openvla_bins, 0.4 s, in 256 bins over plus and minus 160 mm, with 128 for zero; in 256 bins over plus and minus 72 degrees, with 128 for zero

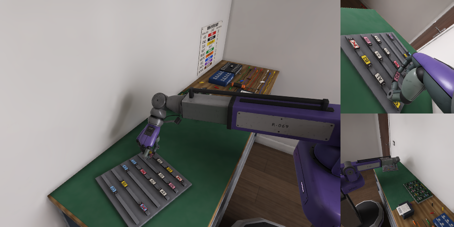R -81 177 830, -3 83 55, -48 47 -74, 10, tips 18 25 105, 17 69 105, 7 32 70, -8 29 64, -17 31 57. Base. Camera 654, 2 -83 -55

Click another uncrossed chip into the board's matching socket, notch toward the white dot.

149 93 180 126 178 160 0 128 128 128 128 128 128 128 128 128 128 128 128 128 128 128 128 128 128
